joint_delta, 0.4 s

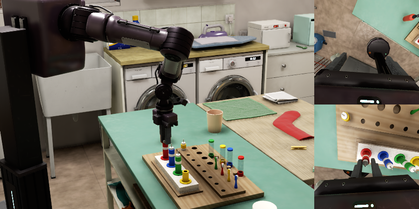R joints 71 61 -109 108 -57 -20 143, 366 -274 133, 1 0 -100, -19 -98 0, 24. L joints -1 135 22 124 -73 46 141, 371 299 534, 0 0 -100, 0 -100 0, 110. Torso joints 922. Base. Camera -719 -1385 809, 65 69 -32, 72 -69 -3

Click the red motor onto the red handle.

R500498500497496500502510 L499499500501501499501500 B500500500
